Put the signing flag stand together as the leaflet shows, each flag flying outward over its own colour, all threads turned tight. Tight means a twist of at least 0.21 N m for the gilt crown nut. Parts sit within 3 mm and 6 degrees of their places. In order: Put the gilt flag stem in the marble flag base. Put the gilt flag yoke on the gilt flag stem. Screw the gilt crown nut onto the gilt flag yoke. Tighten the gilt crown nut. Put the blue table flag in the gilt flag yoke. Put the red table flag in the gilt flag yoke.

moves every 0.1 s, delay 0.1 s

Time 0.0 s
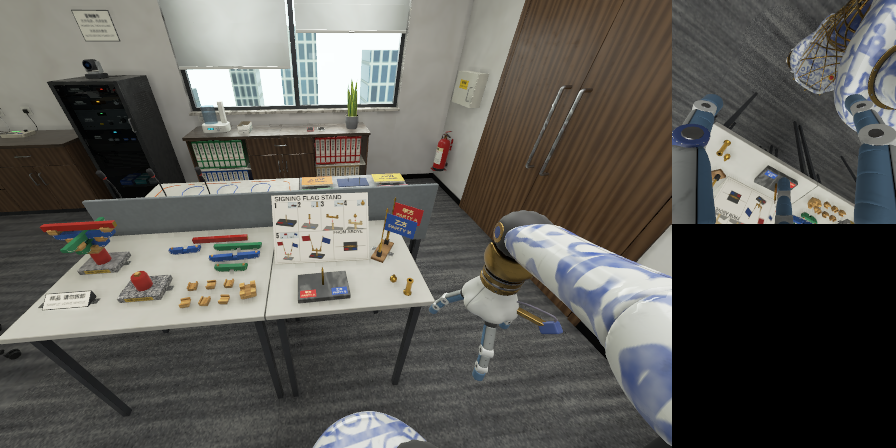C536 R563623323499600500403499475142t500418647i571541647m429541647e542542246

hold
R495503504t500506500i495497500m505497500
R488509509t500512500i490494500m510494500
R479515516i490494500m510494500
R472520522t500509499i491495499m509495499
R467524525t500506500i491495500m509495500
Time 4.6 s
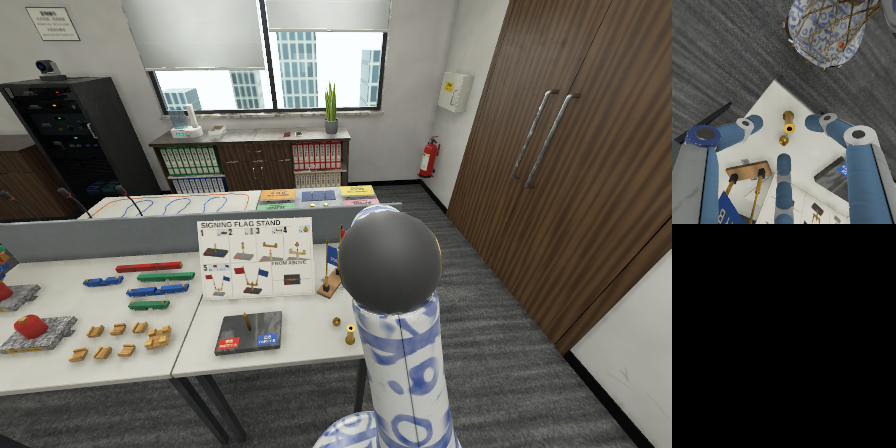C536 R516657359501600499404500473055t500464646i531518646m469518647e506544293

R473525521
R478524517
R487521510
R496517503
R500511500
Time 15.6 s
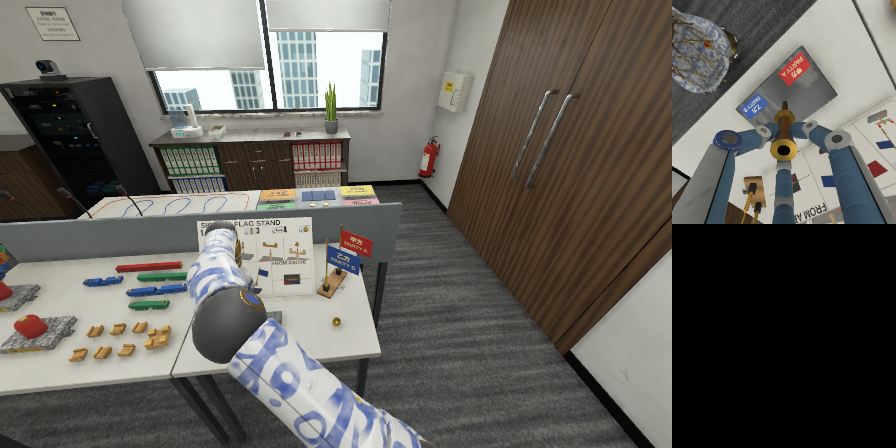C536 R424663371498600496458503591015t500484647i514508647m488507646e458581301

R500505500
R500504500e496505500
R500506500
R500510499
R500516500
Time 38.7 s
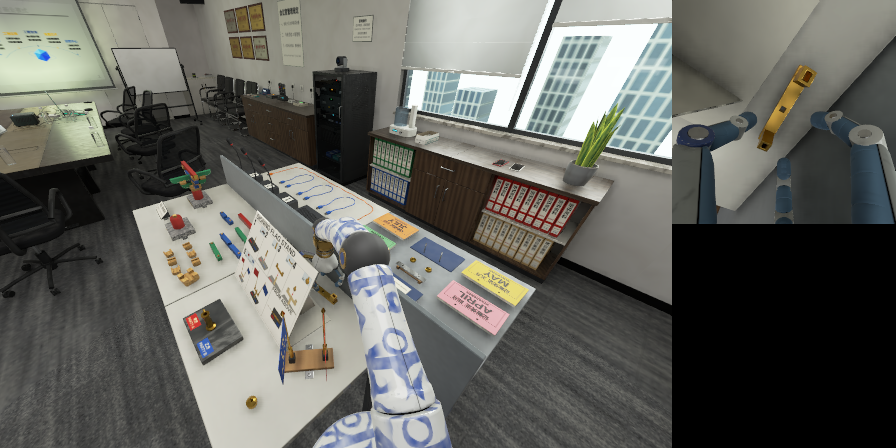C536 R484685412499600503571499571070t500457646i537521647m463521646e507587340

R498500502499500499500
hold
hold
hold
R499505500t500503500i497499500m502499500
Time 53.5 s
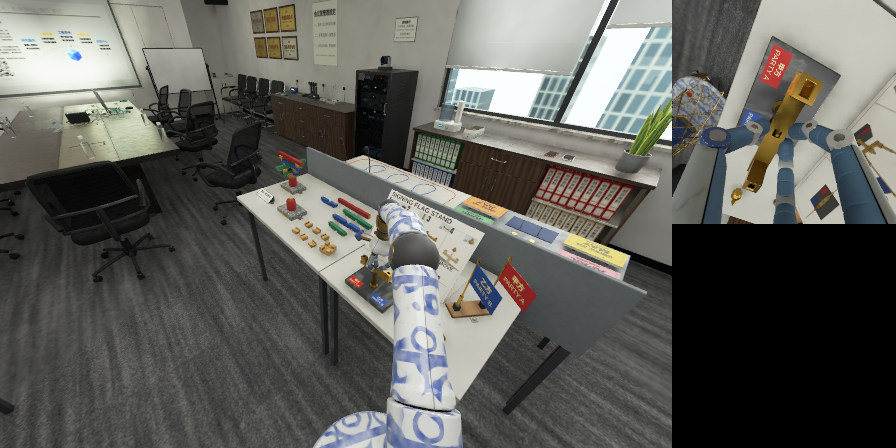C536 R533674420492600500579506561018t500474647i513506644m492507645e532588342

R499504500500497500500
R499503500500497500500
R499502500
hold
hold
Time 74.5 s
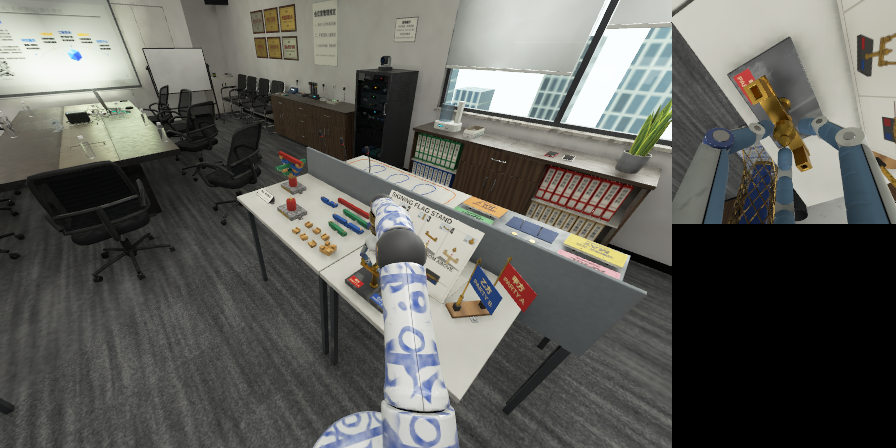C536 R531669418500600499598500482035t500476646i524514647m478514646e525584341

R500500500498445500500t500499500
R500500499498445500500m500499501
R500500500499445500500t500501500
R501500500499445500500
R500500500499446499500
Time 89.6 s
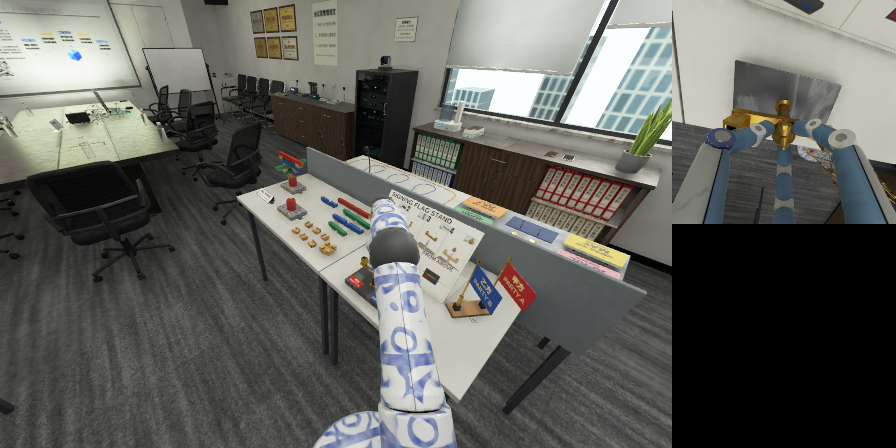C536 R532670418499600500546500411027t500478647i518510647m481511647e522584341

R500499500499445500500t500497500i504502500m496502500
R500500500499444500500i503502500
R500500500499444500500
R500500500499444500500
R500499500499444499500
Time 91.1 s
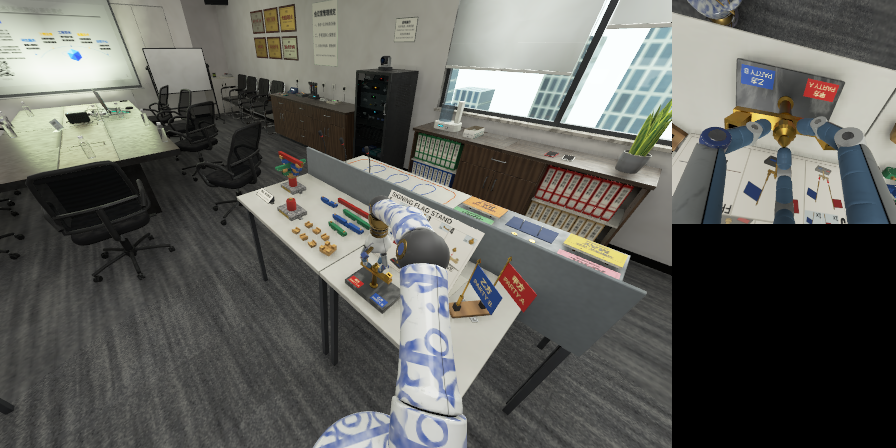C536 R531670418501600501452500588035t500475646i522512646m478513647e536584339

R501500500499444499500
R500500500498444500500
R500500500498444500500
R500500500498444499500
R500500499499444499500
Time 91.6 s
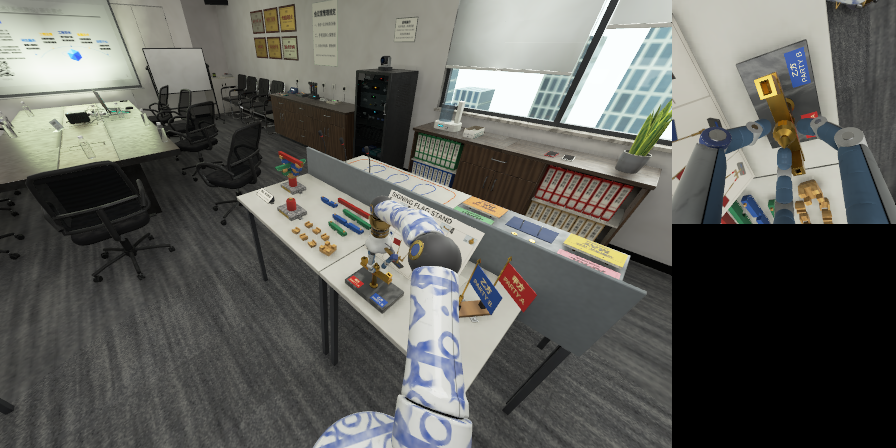C536 R531670418500600501400500500035t500475646i522512646m478513647e542586339

R500500500499444500500e512507500
R500500500498444500500
R501501500498444499500
R500502500499446499500
R500502500499454500500
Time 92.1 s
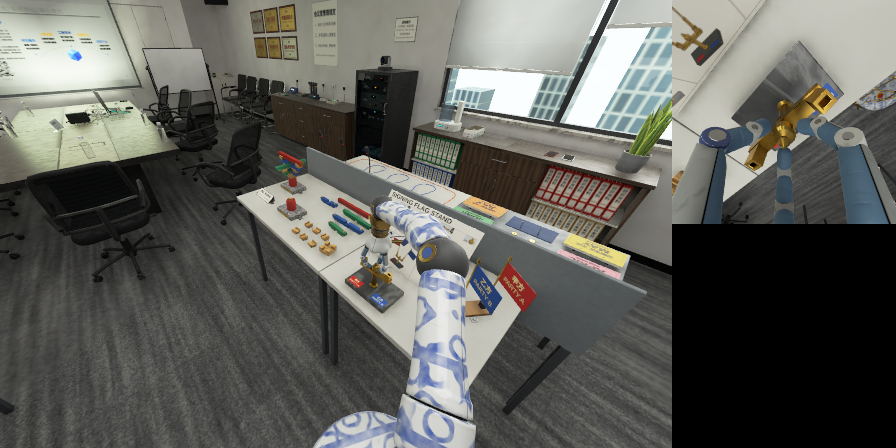C536 R531670418499600500452500412035t500475646i522512646m478513647e546590340

R500503500499465500500
R499502500499481500500
hold
R500500500500499500500
hold
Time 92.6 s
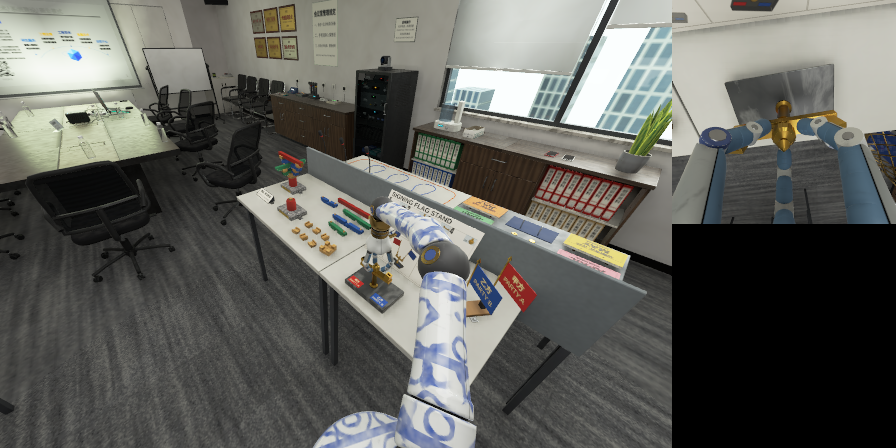C536 R531671418499600500504500400035t500475646i522512646m478513647e548592340

hold
R500500499500502500500t500503500i498499500m503498500
R500500499500504500500t500505500i496498500m505497500
R500499500500505500500
R500499500501506500500t500505500i496498500m505497500
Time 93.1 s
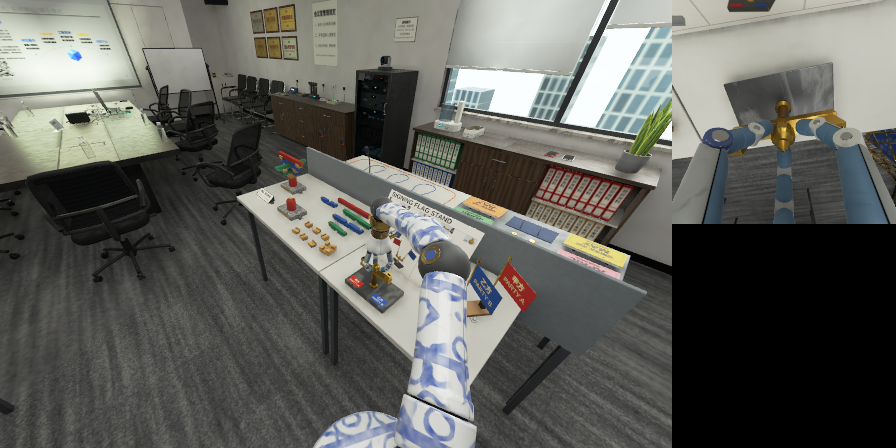C536 R531671418499600500500500400029t500478647i520511646m481512647e548592340

R500500500501509500500t500499500i496498500m502498500
R500500500500513500500t500499500i496498500m500499499
R500500500500521500500t500502499i499500500m502498499
R500500500501531500500t500507498i495497498m508495497
R500499500501542500500t500510497i490495495m512493495e497496498
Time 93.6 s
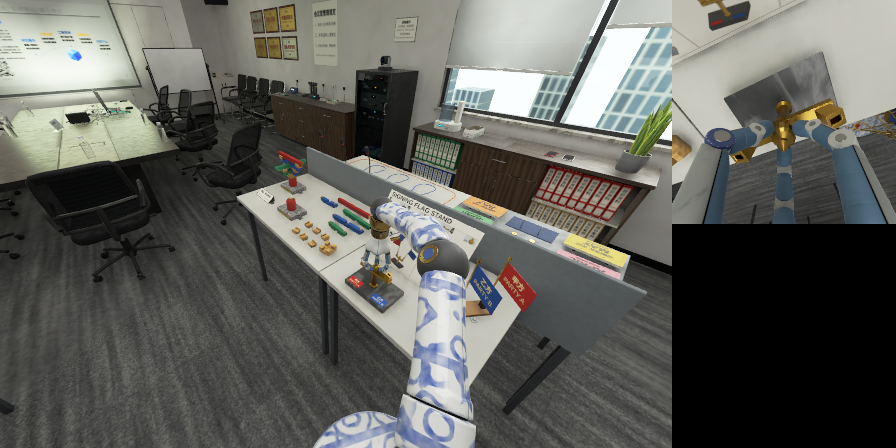C536 R531671418499600500471500404025t500479647i517510647m482511647e547591340

R500499500501551501500t500512495i486493492m515490492
R501499500502555501500
R501499500502555500500
R500499500501555500500i487493493
R500499500501556500500
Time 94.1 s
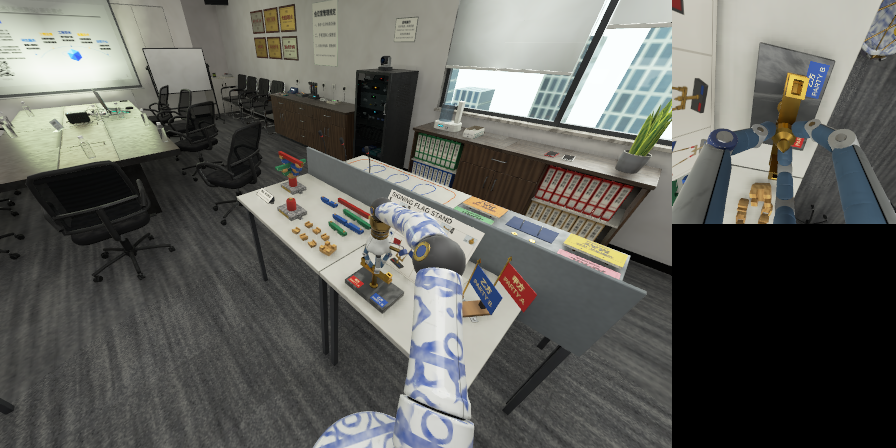C536 R531671418500600501404500470022t500481646i517509646m484511647e544588339

R500499500501556500500
R500498500502556500500e494496500
R501498500502556501500
R501498500502556501500
R500498500501556500500i487494494m513489492
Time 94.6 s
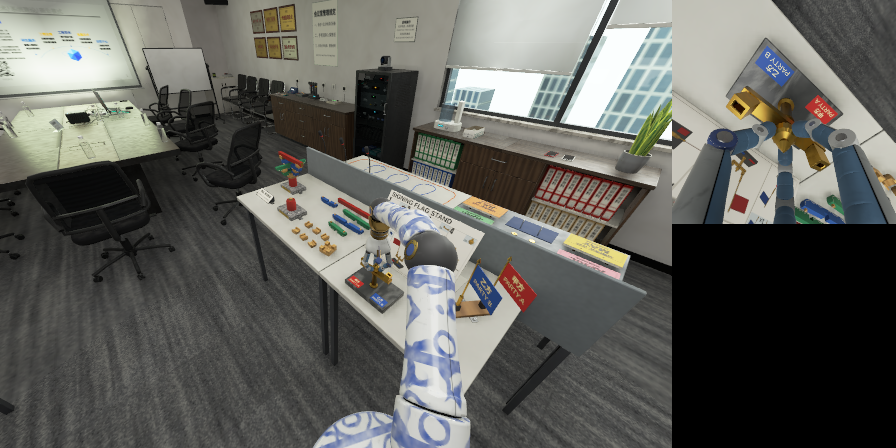C536 R531671418501600501428500569022t500481646i517509646m485511647e539585339

R500498500501555500500
R500498500502556500500
R500498500502556500500
R501498500502556501500
R501498500502555501500
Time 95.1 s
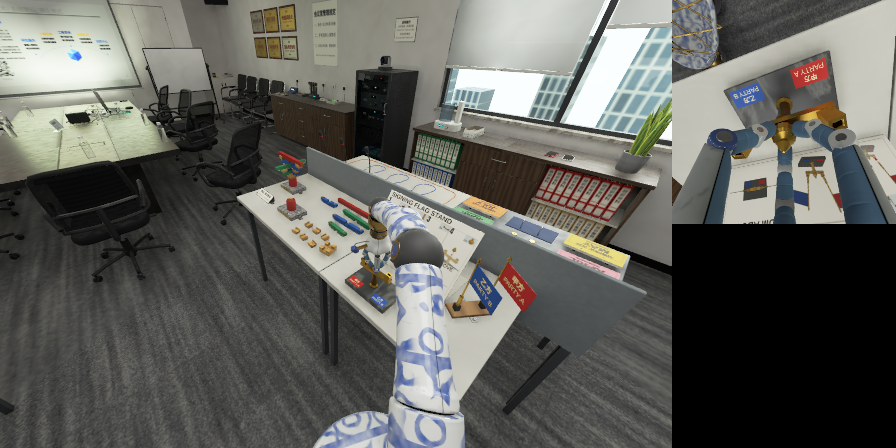C536 R531671418502600500525500597022t500481646i517509646m484510647e533584340

R500498499501556500500
R500498499501556500500
R500498500501556500500
R500498500502556500500
R500498499502556500500
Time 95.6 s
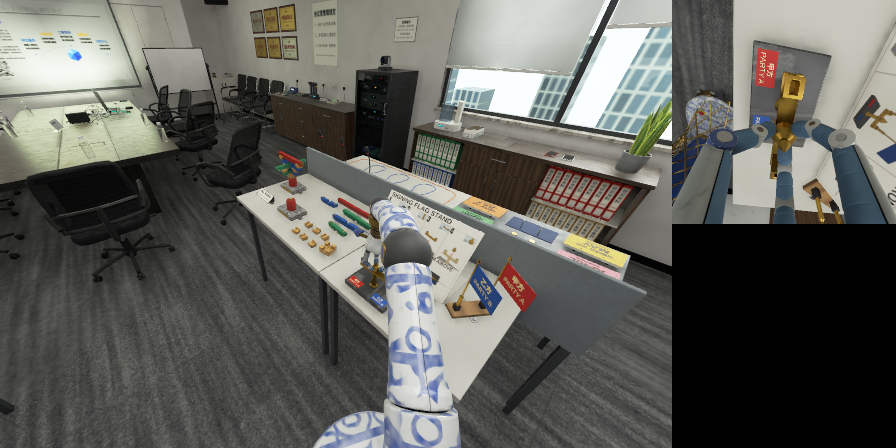C536 R531672418501600499597500525022t500481646i517509646m484510647e528585341

R500498499501556500500
R500498500501555500500i486495493m513489492
R500498499501555500500e495500500
R500498499501556500500
R500498499501555500500
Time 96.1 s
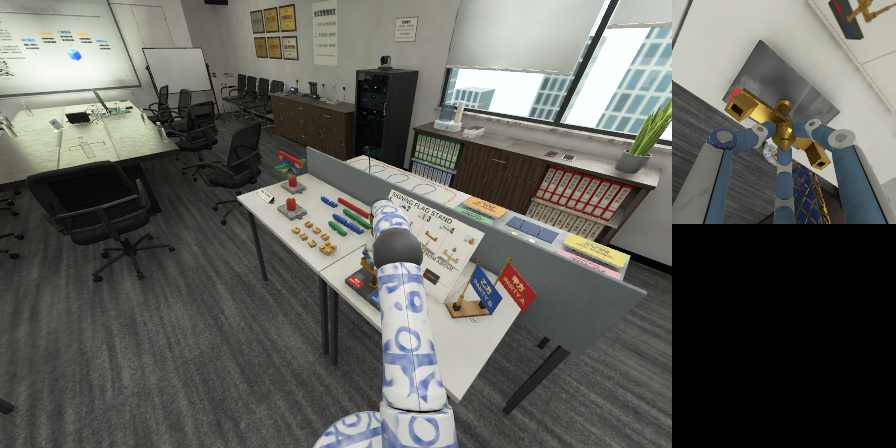C536 R531671418499600499569500428022t500481646i517509646m484510647e524584341

R500498499501546500500
R500498499501535500500
R500498499500520500500
Rt500509496i489496495m512491493
Rt500508497i491497497m510492495
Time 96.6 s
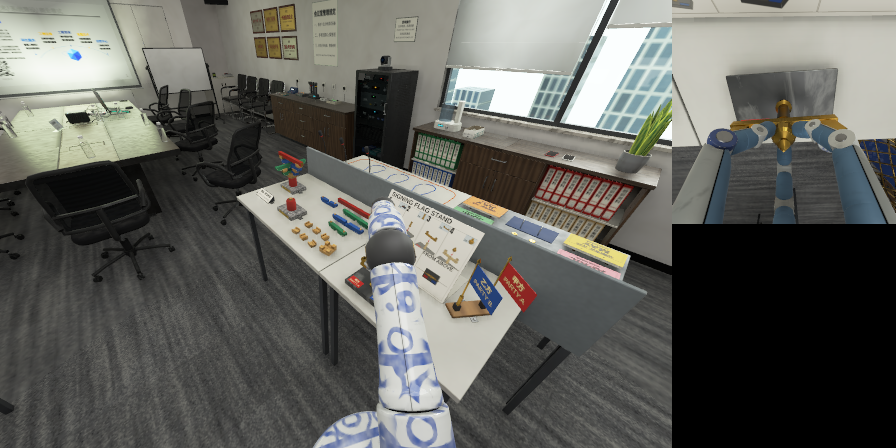C536 R532671418499600500512500401022t500481646i516509646m484510647e520585341

hold
R500498500500499500500t500506497i493497497m507494496
R500498500500493500500t500502499i498499499m503498499
R500498500500485500500t500499500i500500499m500500499
R500497500500476500500t500499500i501500500m499501500
R500496500500467500500t500498500i502500500
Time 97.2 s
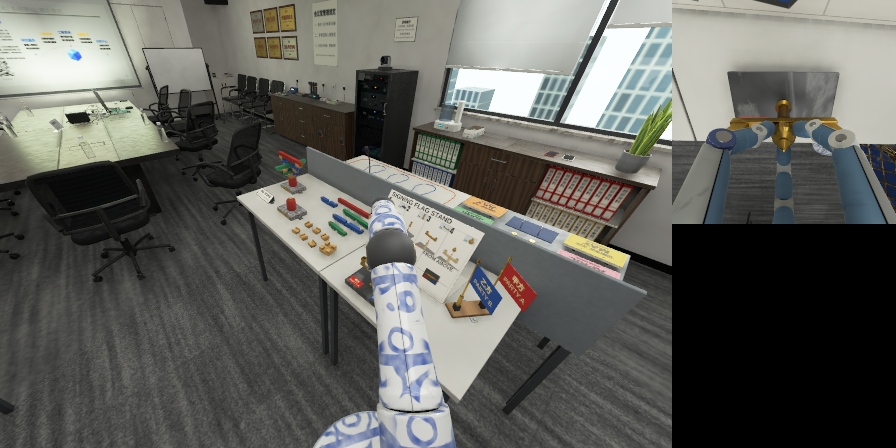C536 R532671418499600500523500403024t500480647i517511647m483510647e521585341

R500496500499457500500t500498500i502501500m499502500
R500498500499449499500t500496499i504502499m497502499
R501500500499446499500t500497499i503501499
R500499500499445500500t500498500i502501500m497502500
R500500500499444500500m498501500
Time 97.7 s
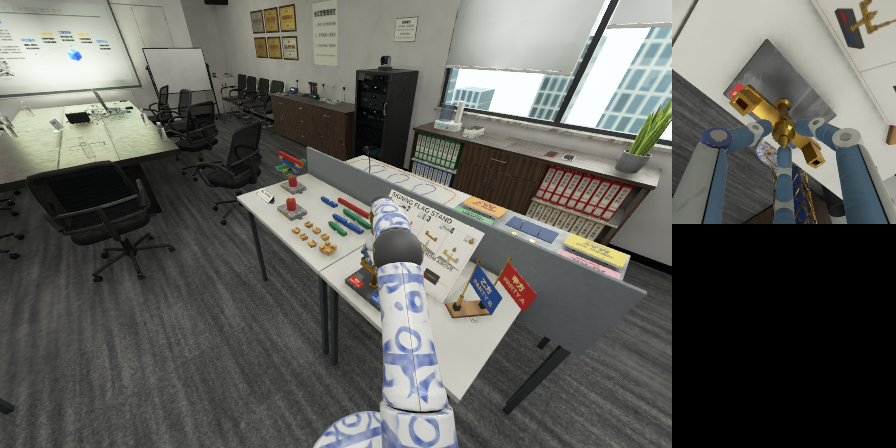C536 R532670418500600499588499452032t500476646i521512646m480512646e524584341

R500500500499445500500
R500500500498445500500e512501499
R500500500499445499500
R501500500499445500500
R500499499498445500500
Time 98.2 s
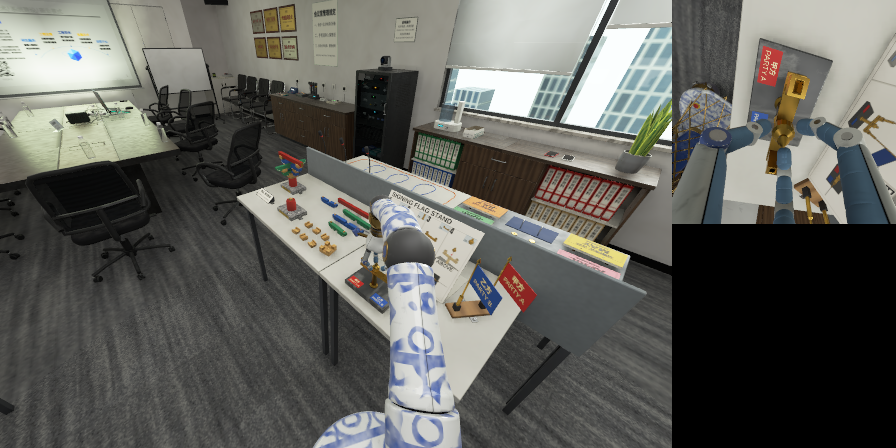C536 R531670418501600500585499553034t500475647i522512647m478513647e529584340

R500500499498445499500
R500500500499445499500
R500500500499445500500
R500500500498445500500
R500500500498445500500
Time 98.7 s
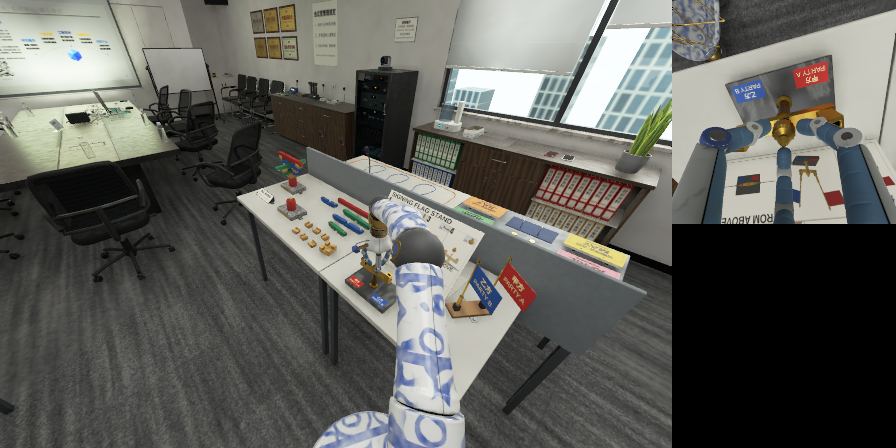C536 R531670418502600501496499600034t500475647i522512647m478513647e534584340

R500500500499445500500e513503499
R500500499499445500500
R501500499499445499500
R500500500498445499500
R499500500498445499500
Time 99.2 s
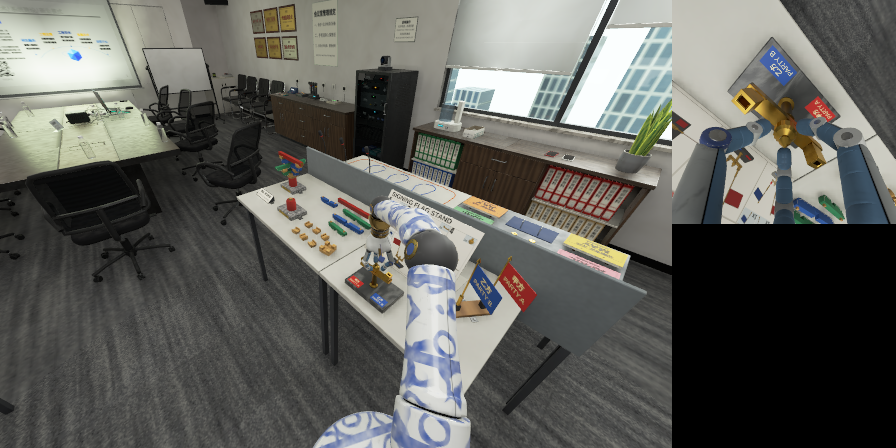C536 R531670418501600502411500546034t500475647i522512647m478513647e540585339

R500500500499445500500
R500500500499445500500
R501501500498445499500e511509501
R500502500498446499500
R500502500499455500500
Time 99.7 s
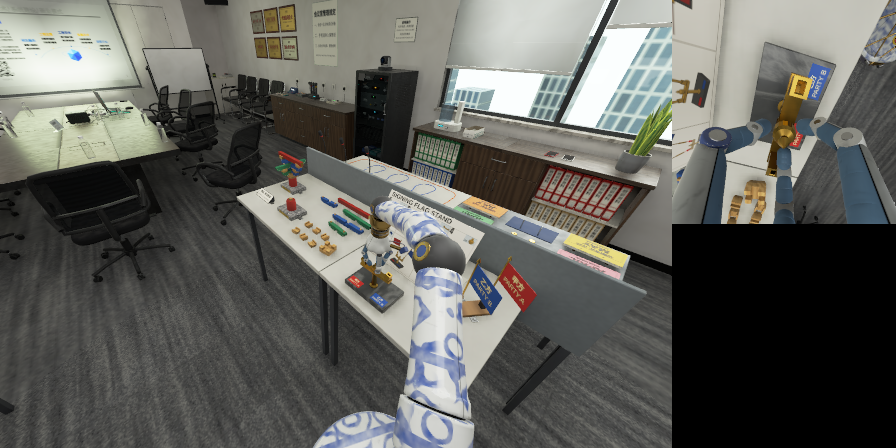C536 R531670418500600501416500445034t500475647i522512647m478513647e545588340

R500503500499465500500
R500502500500481500500
R500501500500494500500
hold
hold
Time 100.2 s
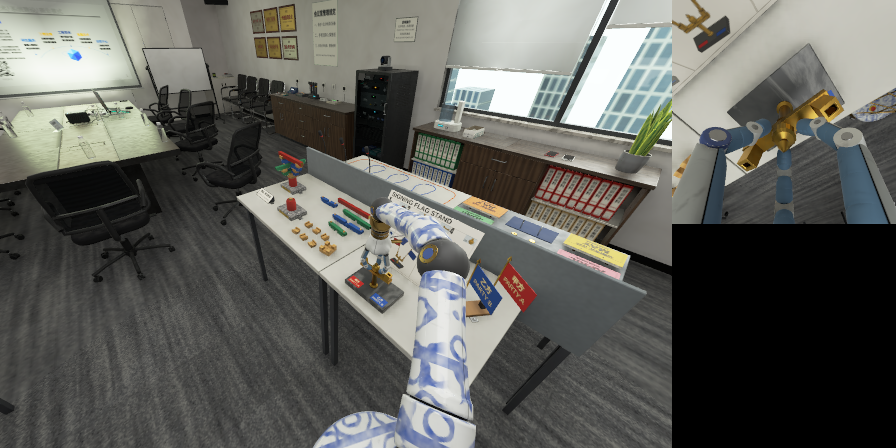C536 R531671418499600501456500410034t500475647i522512647m478513647e547590340

R500500500500502500500t500503500i498499500m502498500
R500499499500504500500t500505500i496498500m504497500
R500499499500505500500i496498500
R500500500500506500500t500505500i496498500m504498500
R500500500501509500500t500500499i496497500m504498500
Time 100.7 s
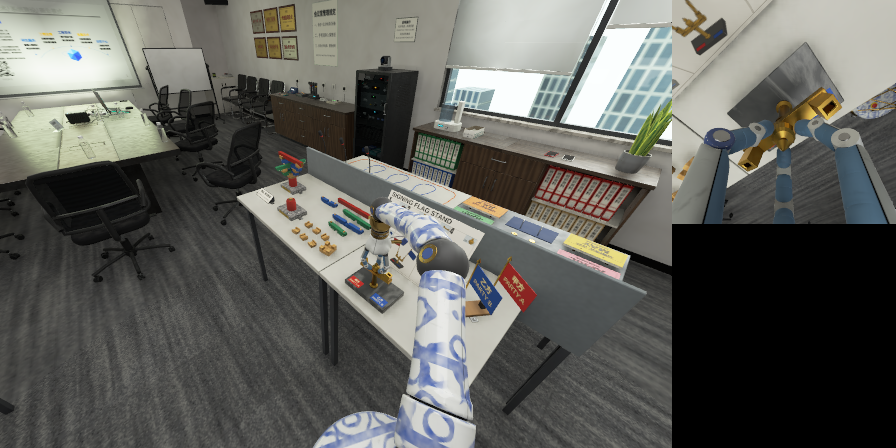C536 R531671418499600500451500413028t500479647i519511647m481511647e546590340

R501500500501514500500t500499500i498499500m501500500
R501500500500522500500t500506498i493496497m506496497
R500500500501531500500t500512496i487493493m513492493
R500500500501542500500t500515493i482490489m518488489
R500499500501552501500t500513494
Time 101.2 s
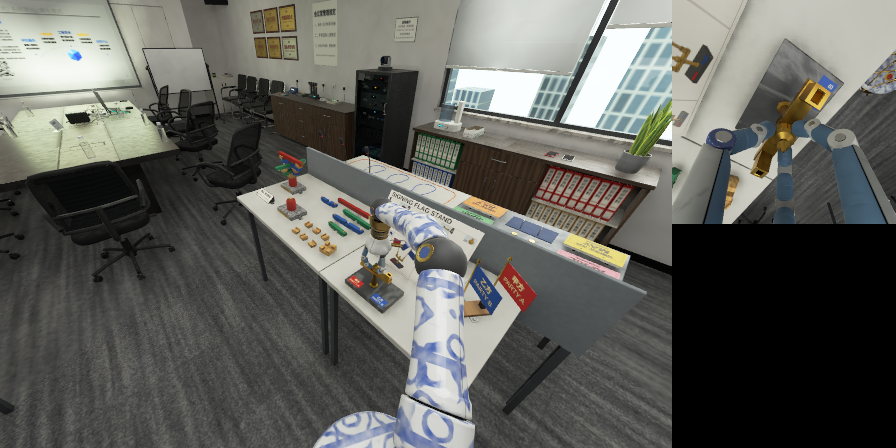C536 R531671418500600501424500435023t500481646i517509647m483512647e545589339

R500499500502557501500i483492490
R500498500502558500500m516488491
R500498500501558500500
R500498501501557500500e493499500
R500498501502558501500
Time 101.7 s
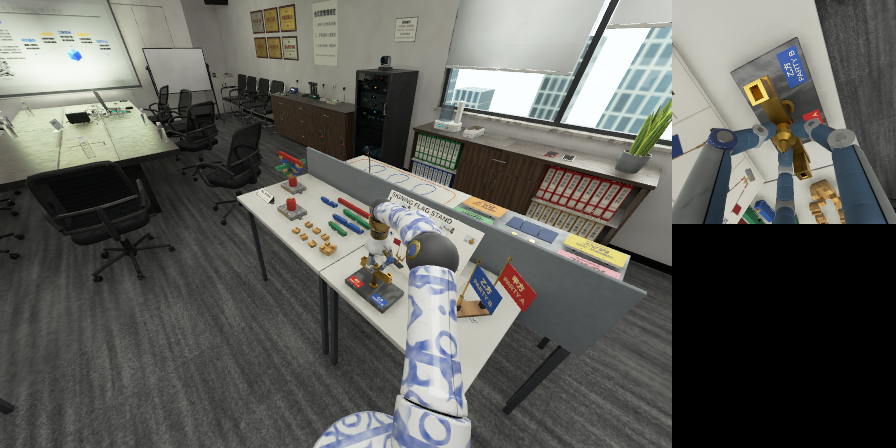C536 R531671418501600501406500534022t500482646i517508646m484511646e540586339

R501498500502557501500
R501498500501557500500
R501498500501557500500i482493491
R501498500502555500500
R501498500502552500500
